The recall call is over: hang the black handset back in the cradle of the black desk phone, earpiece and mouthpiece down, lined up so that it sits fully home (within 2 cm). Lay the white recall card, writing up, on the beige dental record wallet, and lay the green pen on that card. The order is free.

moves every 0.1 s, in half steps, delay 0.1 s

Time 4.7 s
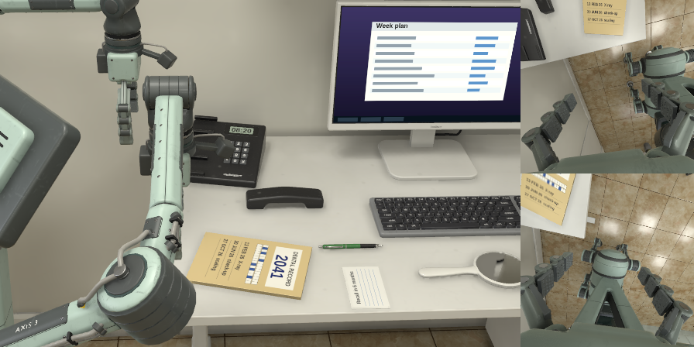C532 R473675483500600500507500400116e475635401 L445668555500600500507500400116e363621574

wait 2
L503500505497500499500
L503502512496502495500
L507504519493504495500
L510506526490504494500
L514508533487504491500
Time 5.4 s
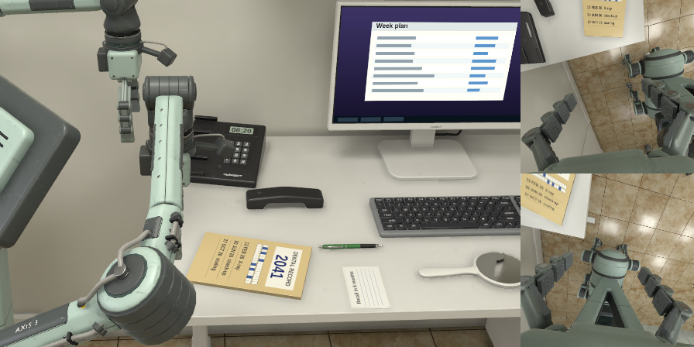C532 R473675483500600500507500400116e475635401 L446668558503600496505495400116e362626578

L517514540484508490500
L521520543483510488500
L526528545483512488500
L532534547482514486500e515572540
L540544545482516486500e523582542
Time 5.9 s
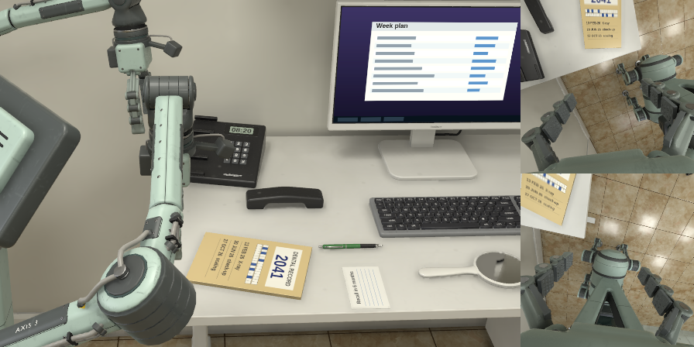C532 R473675483500600500507500400116e475635401 L452673570513597479495479402116e363643589

L546554540482518486500e535586541
L554560529483522488500e544586536
L563566520485526487500e560584531
L573572509488528488500e572580525
L580574495490530489500e583576520
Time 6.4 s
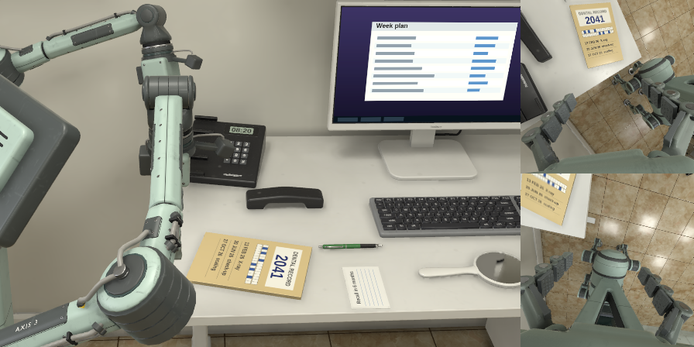C532 R473675483500600500507500400116e475635401 L466689579518589459471465411116e378667598

L585574479495534489500e594570510
Re500500500 L590568465497538488500e600556500
L594564455501540488500e606542493
L595554445505540488500e612528483
L592548438511542490500e610514475
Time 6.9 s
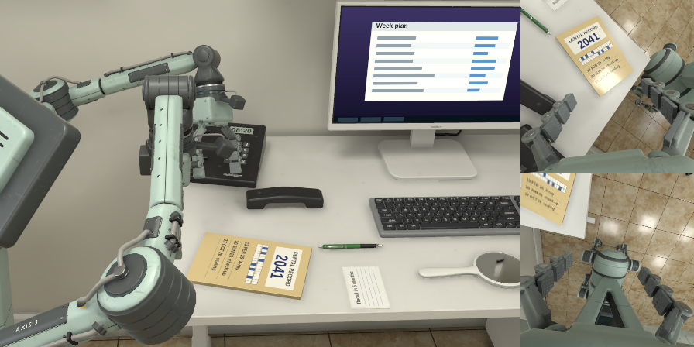C532 R473675483500600500507500400116e475635401 L491708571510586450439466429116e407681598

L588536435514542489500e607502468
L583526433519542489500e602492462
L578518436522542490500e594482456
L571508441523540489500e591470454
Re500504500 L566500448524536490500e577462452
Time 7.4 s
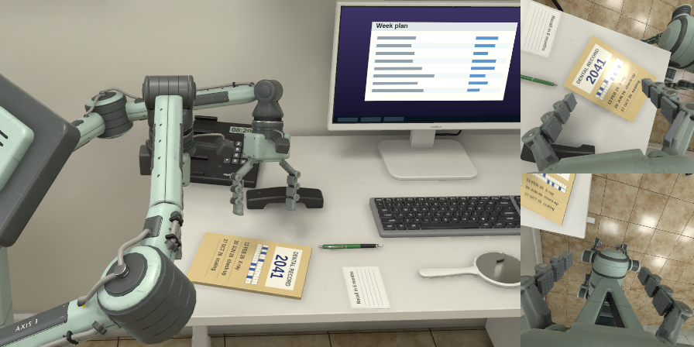C532 R473675483500600500507500400116e475635401 L514716554498593462412480456116e435678587

L559492456526534490500e568460452
L552486461526532490500e559458451
L547484468524528490500e549462454
L540482476522522491500e540464458
L532478480521518492500e529460464
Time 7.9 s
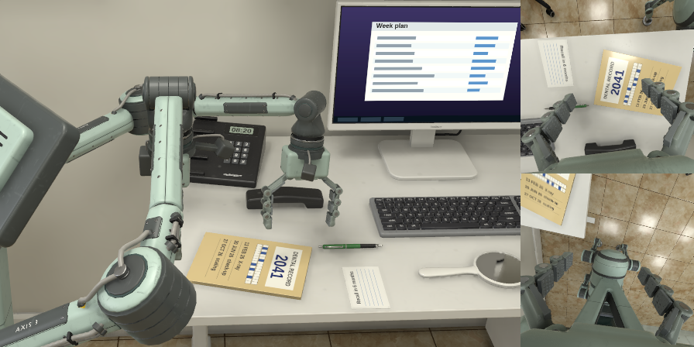C532 R473675483500600500507500400116e475635401 L529714543497599485402494482116e451667574

L526480485517516494500e525468468
L522482490513514496500e519480475
L514488493510508497500e512486483
L509494496505504497500e505490491
L504498498504502498500
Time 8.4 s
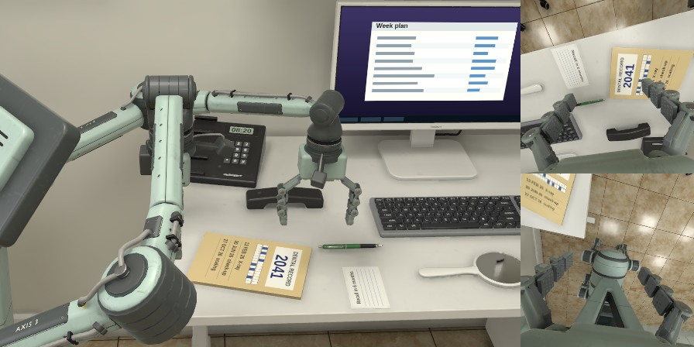C532 R473675483500600500507500400116e475635401 L535709540499600499400499493116e456662568

hold
hold
hold
R501500488e496494487 L512508497502500499468
R501500475e489486472 L525518492506500499500
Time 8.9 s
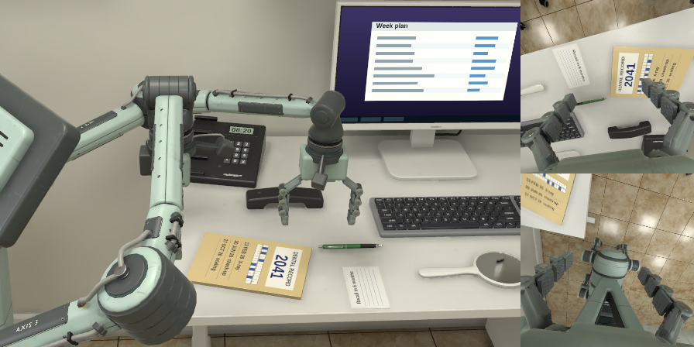C532 R473675483500600500507500400116e475635400 L536709540500600500400500494116e457661567

R503500456e484484454 L542532486513500500500
R503500443e487494442 L557544481516500501500
R504500436e490504438 L567554478520500499500
R503500438 L571558477520500499500
R501500453 L567560478517500498500
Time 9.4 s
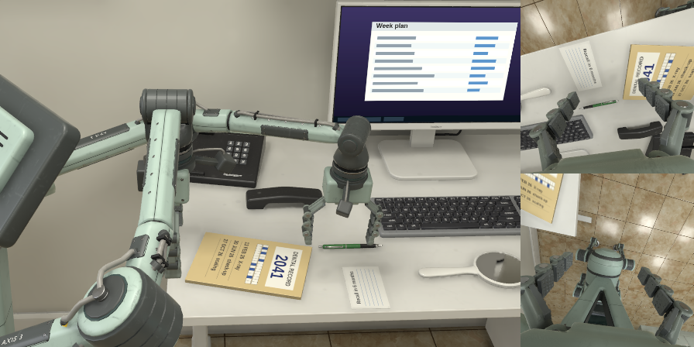C532 R474676469500600500507500400116e472634384 L550720536498599513400499494096e470666546

R502500468 L556558482514500497500
R502500486 L539546490510500497500
R500500496 L522530494
L512516497
L506506499
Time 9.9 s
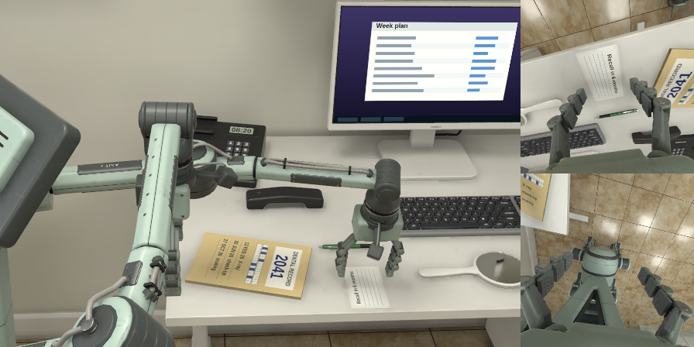C532 R474676463500600500507500400116e471635381 L560732532498598522400499494084e477673525

L504502498
L503502501
hold
hold
hold
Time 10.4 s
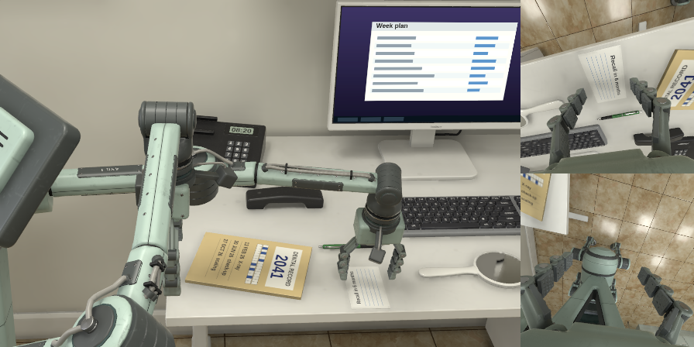C532 R474676463500600500507500400116e471635381 L561733532499598522400500494084e477674523

L499512503
L501524506502500499500
L501528506
L500524504
L500520504
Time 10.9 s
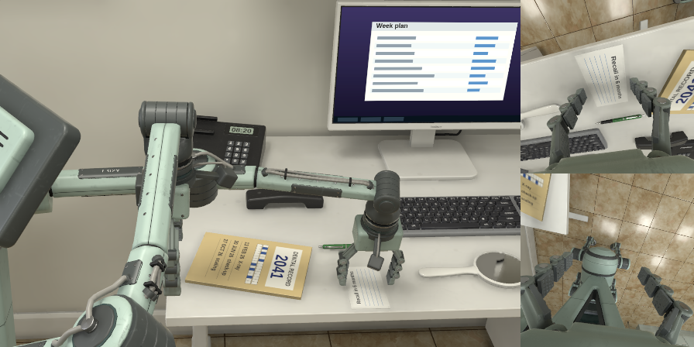C532 R474676463500600500507500400116e471635381 L561737533499597523400500494084e477676524

L499520503
L500512500
hold
hold
hold
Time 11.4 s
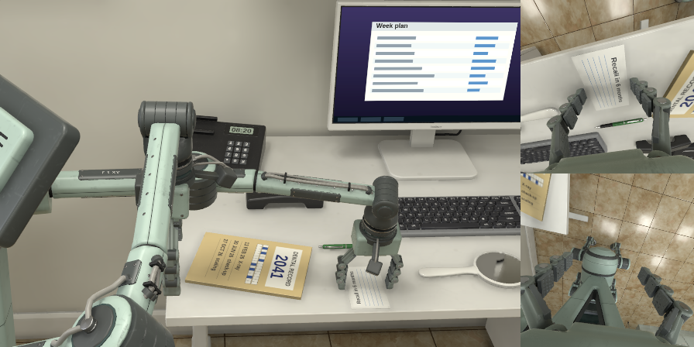C532 R474675463500600500507500400116e471635381 L561740534499597523400500494084e477677525

L500504500500500500490
hold
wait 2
L503506501500500500493
hold
hold
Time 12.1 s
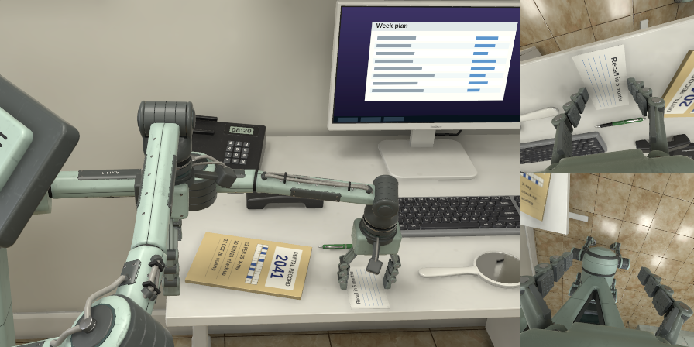C532 R474675463500600500507500400116e471635381 L561740534499597523400500494076e477677524

hold
hold
hold
hold
L500496500
L500482500
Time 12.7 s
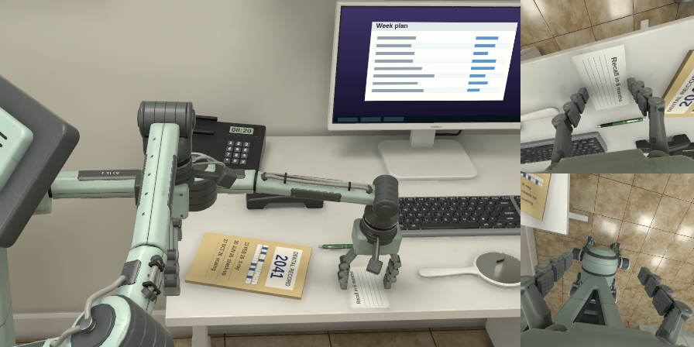C532 R474676463500600500507500400116e471635381 L561739534499597523400500494076e477677524

L495456503500498500500
L487438504500492500500
L472448511500478500500e484462559
Re498498501 L453472514500468500500e480470578
L445488515500464500500e478480578
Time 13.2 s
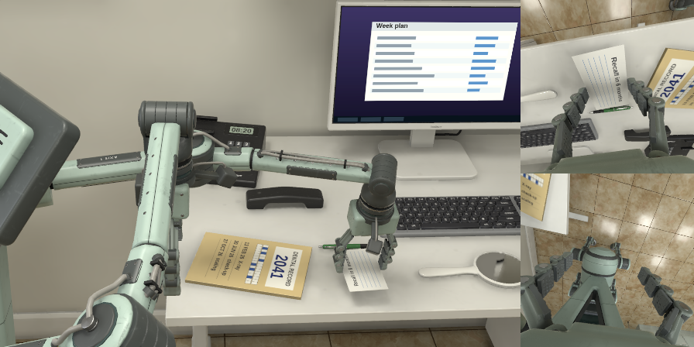C532 R474675463500600500507500400116e471634380 L555728536497597523402501480076e474669537

L443500516499462503500
L445498515498462501500
L445500515498462501500
L445500515499462503500
L447502515499462503500
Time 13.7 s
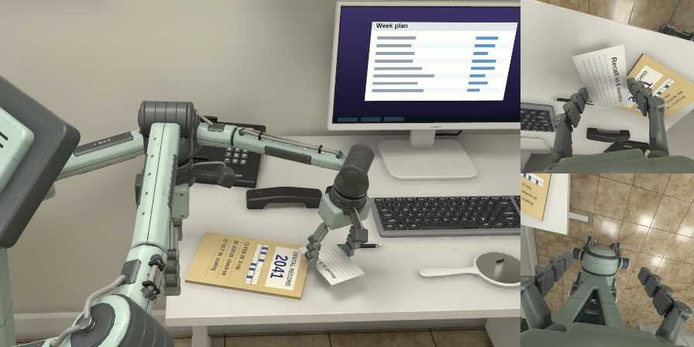C532 R474675463500600500507500400116e471635381 L540727540489597520415501447076e466668555

L447502515498462501500
L445500515498462501500
L445500515499462503500e468498544
L445502515499462503500e467496543
L447502515499462503500e466498541
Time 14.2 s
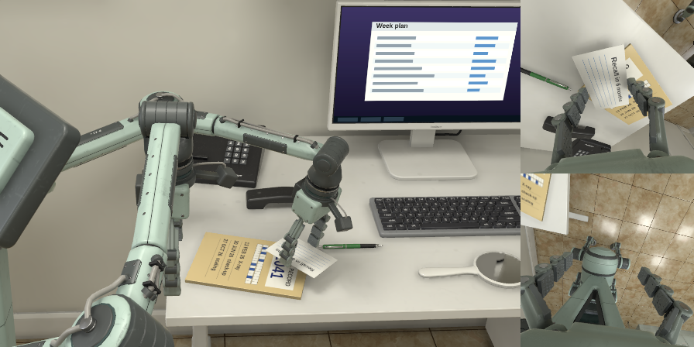C532 R474675463500600500507500400116e471635381 L525727543483598514439501421076e457667568

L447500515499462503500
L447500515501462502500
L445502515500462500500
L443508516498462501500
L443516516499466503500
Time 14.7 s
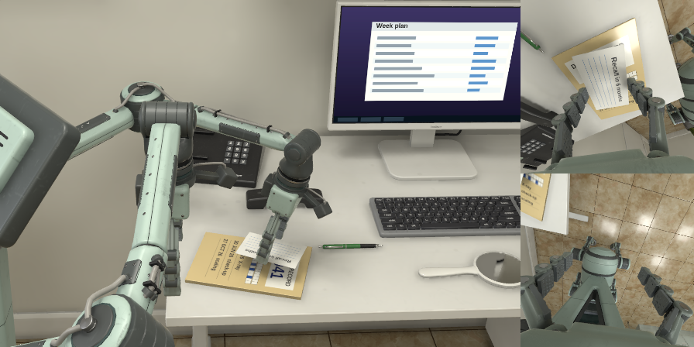C532 R474676463500600500507500400116e471635381 L510728547480598507471501404076e446669579

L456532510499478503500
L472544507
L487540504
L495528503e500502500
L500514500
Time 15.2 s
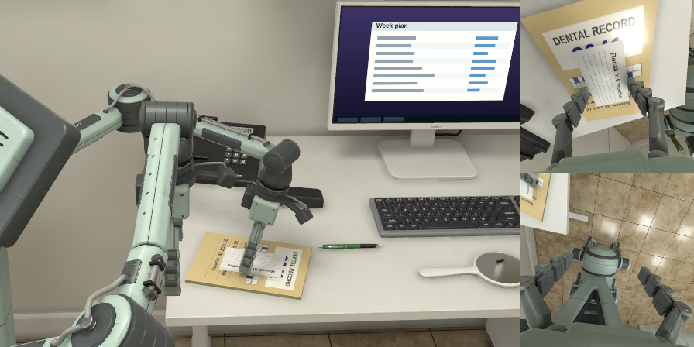C532 R474676463500600500507500400116e471635381 L503737549478597505481500402075e440672584

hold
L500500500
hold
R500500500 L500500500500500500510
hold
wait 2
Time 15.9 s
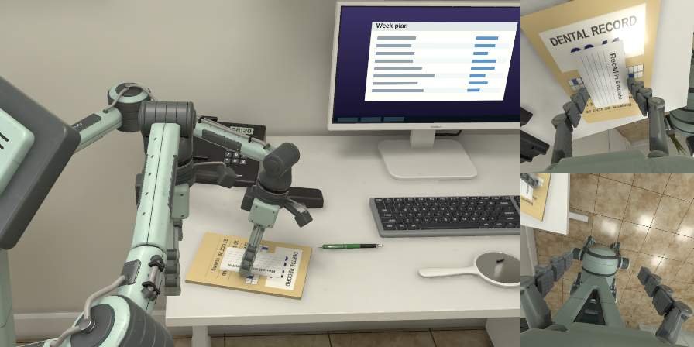C532 R474675463500600500507500400116e471635381 L503738549478597504481500402076e440672584

hold
hold
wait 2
L502482499
L505462502
L523442507499496494500
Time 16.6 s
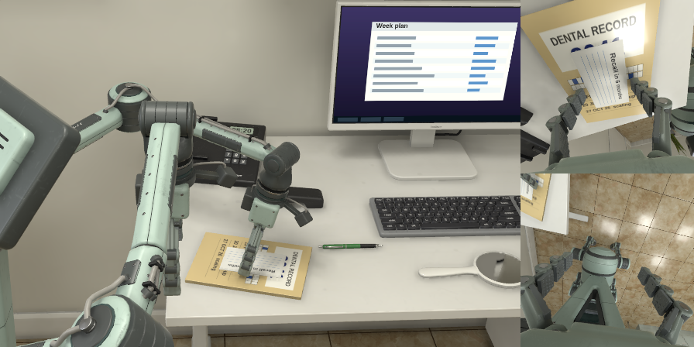C532 R474675463500600500507500400116e471635381 L503736549478597505481500402086e440671584

L544434512498494487460
L571450519497490479460
L594476528497486475460e519490484
L604492532495484471500e524496481
L607498533498482468500e523502482
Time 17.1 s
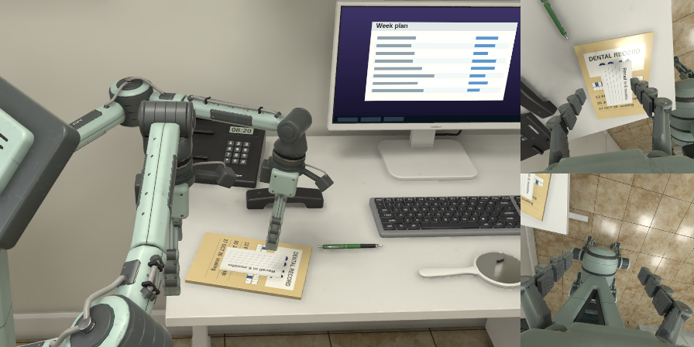C532 R474675463500600500507500400116e471635381 L518723553491600501488500401086e443667581

L608504534499484467460e520504481
L608508534499484467463
L601516533501484470500
L589526528501488475500
L562534519503494483500
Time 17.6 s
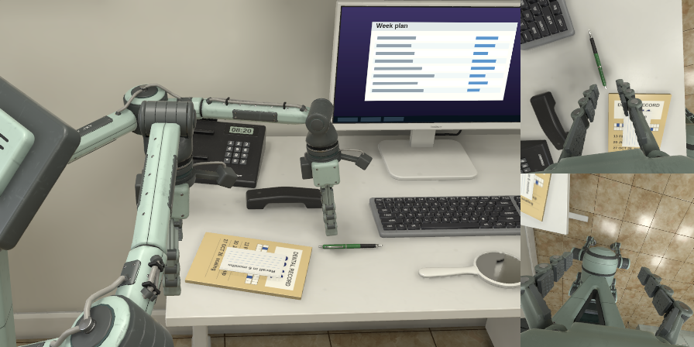C532 R474675463500600500507500400116e471635381 L549725564520598501505500400034e453670572

L534534510502496490500
L515522504
L505508502
hold
hold
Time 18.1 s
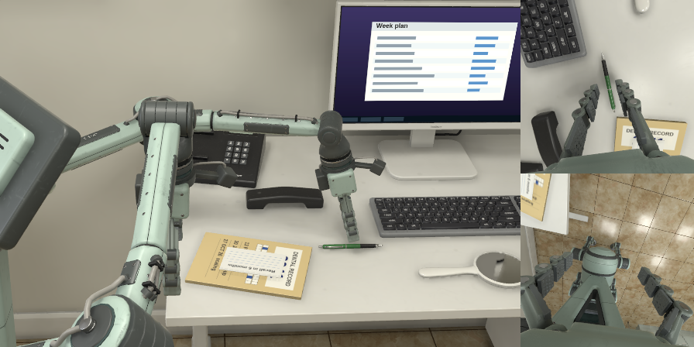C532 R474675463500600500507500400116e471635381 L556730566526597502507500400034e455673571

hold
hold
L504512498
L506522499
L508528498
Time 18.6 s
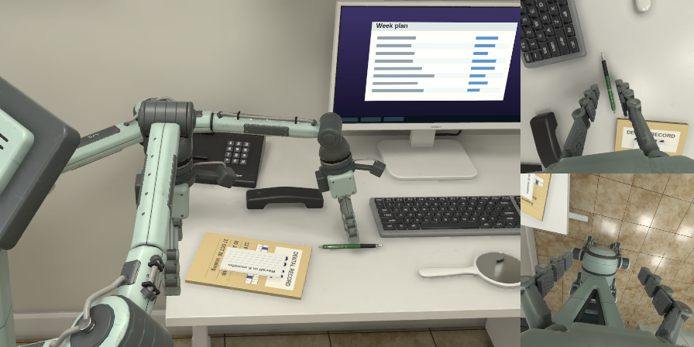C532 R474675463500600500507500400116e471635381 L556733566526597502507500400034e456674570

L509526500
L507524501
L504520500
L504510500
hold
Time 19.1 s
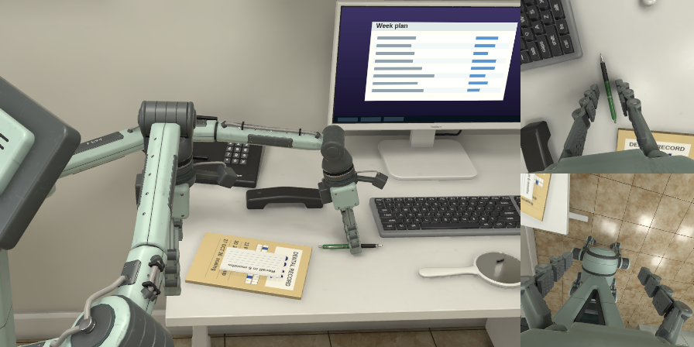C532 R474675463500600500507500400116e471635381 L558738566526597502507500400034e457677568

L500500500
L498500501500500500475
hold
L500500500
hold
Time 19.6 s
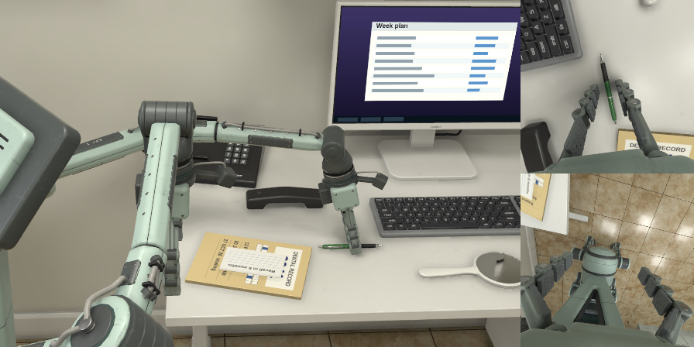C532 R474675463500600500507500400116e471635381 L558738566526597502507500400028e457677568

hold
hold
L500500500500500500497
hold
hold
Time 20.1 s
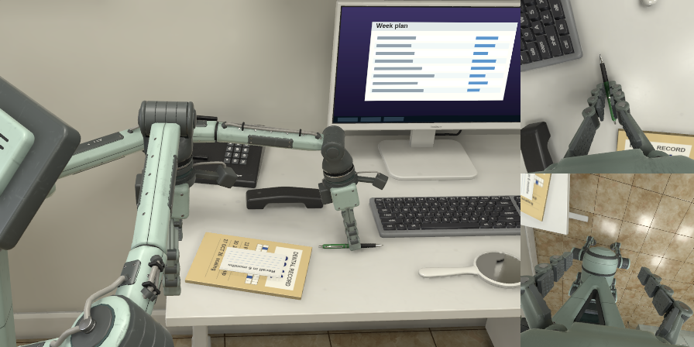C532 R474675463500600500507500400116e471635381 L558738566526597502507500400009e457677568

L500482500e502486499
L496462497e499476503
L476442492e480470523
L451438486500502500500e461470543
L425456479500506500500e440480560
